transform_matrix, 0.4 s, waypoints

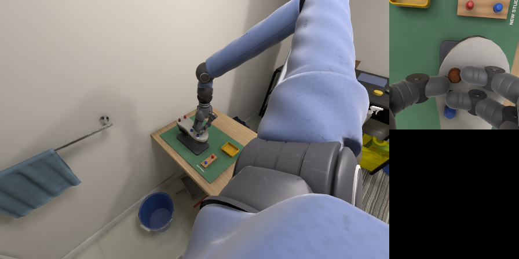R 517 -637 166, -1 0 -100, 12 99 0, 2, tips 0 -16 159, 15 16 161, -15 1 155. Base. Head -50 44. Camera 106 -73 848, 46 -55 -70, -76 -65 0
matrix: -0.993 0.116 -0.006 0.517 0.116 0.993 -0.002 -0.637 0.006 -0.003 -1.000 0.166; gripper: 0.002; thumb: 0.000 -0.016 0.159; index: 0.015 0.016 0.161; middle: -0.015 0.001 0.155
base: 0.000 0.000 0.000
head: -0.868 0.767

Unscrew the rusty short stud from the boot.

matrix: -0.771 -0.637 0.000 0.517 -0.637 0.771 0.002 -0.632 -0.001 0.002 -1.000 0.165; gripper: 0.000; thumb: 0.000 -0.004 0.151; index: 0.015 0.003 0.154
